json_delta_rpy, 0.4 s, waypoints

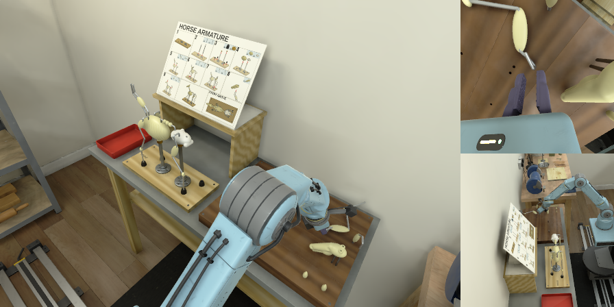R 660 -103 40, 39 -28 -88, -67 -74 -6, 19. Base. Camera 65 -161 714, 64 47 -61, 62 -78 6

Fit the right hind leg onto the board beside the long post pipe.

{"arm": {"position": {"x": 2.2, "y": -2.0, "z": -5.8}, "rotation": {"roll": -0.3, "pitch": 0.3, "yaw": 0.5}, "grip": 0.22}, "base": {"forward": 0.0, "left": 0.1, "turn_left": 0.0}}
